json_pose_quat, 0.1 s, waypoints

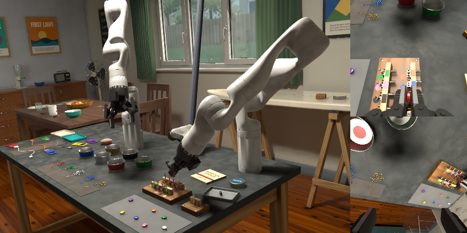R 355 -76 229, 30 30 -91, -30 93 21, 85. L 385 202 89, -13 -67 -73, -98 19 0, 6. Camera 1246 913 511, -76 -61 -20, -61 79 -8
{"right": {"position": [0.355, -0.076, 0.229], "rotation": [0.173, -0.131, 0.968, 0.130], "gripper": 0.085}, "left": {"position": [0.385, 0.202, 0.089], "rotation": [0.282, 0.592, -0.718, 0.233], "gripper": 0.006}}

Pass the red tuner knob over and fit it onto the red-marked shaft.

{"right": {"position": [0.355, -0.075, 0.229], "rotation": [0.173, -0.131, 0.967, 0.132]}, "left": {"position": [0.385, 0.202, 0.081], "gripper": 0.000}}
